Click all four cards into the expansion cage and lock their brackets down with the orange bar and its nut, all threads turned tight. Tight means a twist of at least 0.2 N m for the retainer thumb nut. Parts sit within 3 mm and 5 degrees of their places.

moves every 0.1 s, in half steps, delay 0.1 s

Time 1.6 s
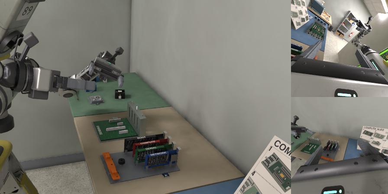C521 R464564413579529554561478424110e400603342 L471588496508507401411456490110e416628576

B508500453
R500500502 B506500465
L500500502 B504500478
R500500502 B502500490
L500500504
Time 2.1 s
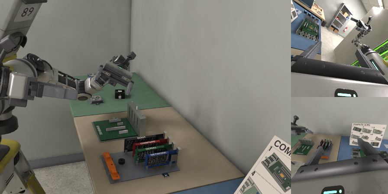C521 R460564403584529545552478417110e388603339 L476587485496507400410456500110e431628571

hold
L500500502
hold
hold
hold
L510512501506490503460
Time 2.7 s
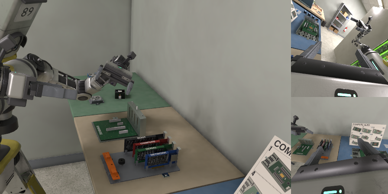C521 R460564404584529545552478417110e388602339 L476588485496507400410456500110e430628571

L522524505511480505460
L527532507517474508460
L531536508519472508460
L531536508519470508469
L531536508519468510500
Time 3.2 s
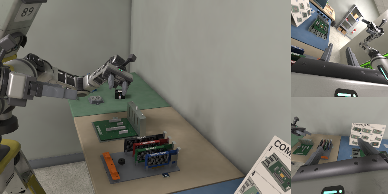C521 R460563404584529545552478417110e388602339 L483595487515520403415453477027e426623577

L531538510519470510500
L531538510519470508500
L531538512519470508500
L529536512519470508500
L529538512519470510500
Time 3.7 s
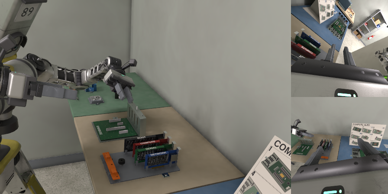C521 R460563404584529545552478417110e388602339 L491605489538538416430452447027e426617581

L529536512519468510500
L529536512521468509500
L529536514521470509500
L529536514519470510500
L529536514519470510500
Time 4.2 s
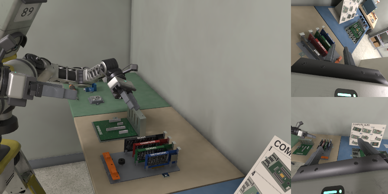C521 R460563404584529545552478417110e388602339 L498614493555556438452459422027e431616579

L527536513519470508500
L526536515519468508500
L526536515519468508500
L527536513519470510500
L525534513519470510500
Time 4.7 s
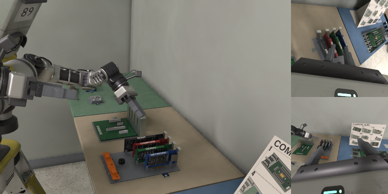C521 R460563404584529545552478417110e388602339 L506624496564569465480471406027e439617571

L524534515519470508500
L524534515519470508500
L522534515519470508500
L522534515519470510500
L522534515519470510500e531486461
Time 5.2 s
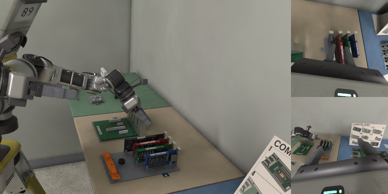C521 R460563404584529545552478417110e388602339 L512633500563578496509488401027e447617561

L520530515519472508500e530476467
L516526514517474506500e528472471
L515522510515478506500e523474475
L513518508511482505500e521474476
L507512505e512484487
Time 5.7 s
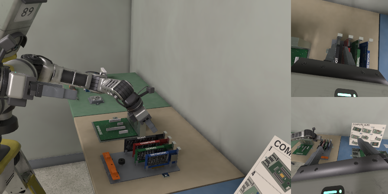C521 R460563404584529545552478417110e388602339 L517640504555581523533504406027e454610553

L502504502502496502500
hold
hold
L496526500e499494508
L494552499502502500500e495502509
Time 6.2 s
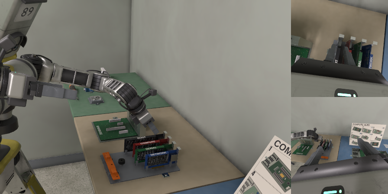C521 R460564404584529545552478417110e388603339 L517642504553581526536506407027e454609553

L494560501e493514505
L496552502500500500500
L498534502
L500516502
hold
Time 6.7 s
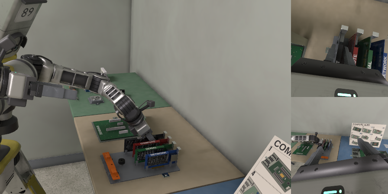C521 R460563404584529545552478417110e388602339 L516654504553581526535507407027e453612554

hold
L500500500500500500473
hold
hold
hold
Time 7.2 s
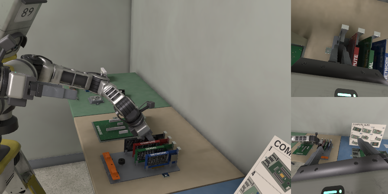C521 R460563404584529545552478417110e388602339 L516655505553581526535507407012e453613554

L500496498
L500474498
L502444496
L503416494
L498402496e518438498
L489398507e510428515
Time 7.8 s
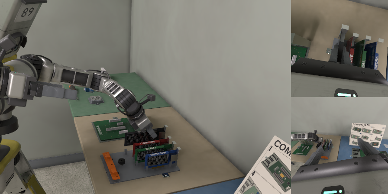C521 R460563404584529545552478417110e388602339 L517642504553581526535507407012e456605553

L475406525e498428532
L456436549498500500500e477452560
L439464567496500500500
L432486576494498499500
L430498578494498499500
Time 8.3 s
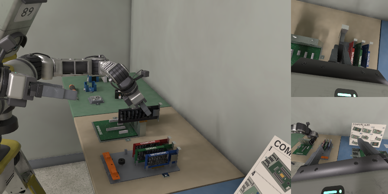C521 R460564404584529545552478417110e388603339 L506624515554581524535505406012e448594569

L430504580496500500500
L430506578496500500500
L439512571496500500500
L451520558
L471528537498500500500
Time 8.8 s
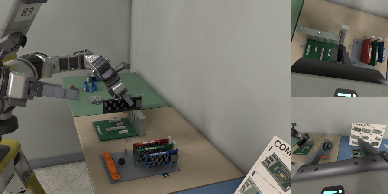C521 R460563404584529545552478417110e388603339 L488626534555581521535500406012e426594588

L488530519
L497520508
hold
hold
hold
L502524500
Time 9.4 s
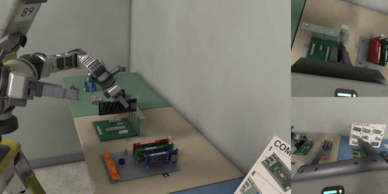C521 R460563404584529545552478417110e388602339 L486631538555581520535500406012e422595590

L504550500
L506568501
L506568503
L504562502
L502550502502500500500
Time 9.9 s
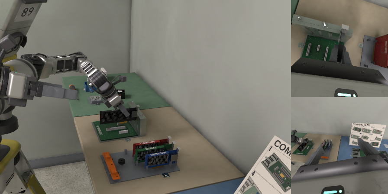C521 R460564404584529545552478417110e388602339 L487645539555581521535500406012e421600590

L502536500
L502528500e504502497
L500524500498500502500
L498524500
L496528500498500504500
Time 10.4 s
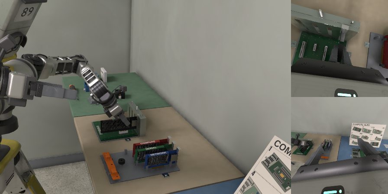C521 R460563404584529545552478417110e389602339 L487653539555581521535500406012e421601589

L496538500497500508500
L496546500495500509500
L496552502
L494552501
L496548500
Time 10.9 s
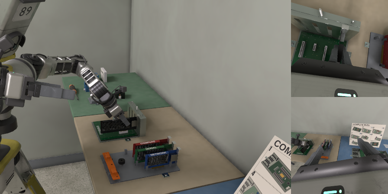C521 R459563403585529545552478417110e389603340 L487653539555581521535500407012e421601589

L498534500497500506500
L498518500500500504500
L500506500500500502500
L500496500
L500494500500500500500
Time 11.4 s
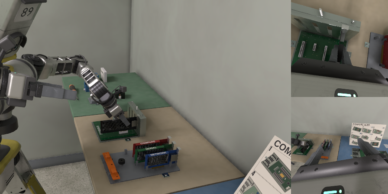C521 R460564404584529545552478417110e388603339 L487653539555581521536500407012e421602590

hold
hold
hold
L500498500
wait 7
L500500500500500500515
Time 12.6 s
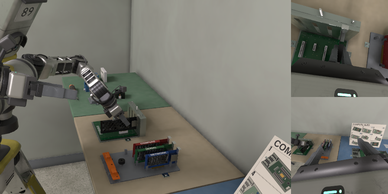C521 R460563404584529545552478417110e388602339 L487653539555581521536500407012e421602589

hold
hold
hold
hold
L498484500
L500456500
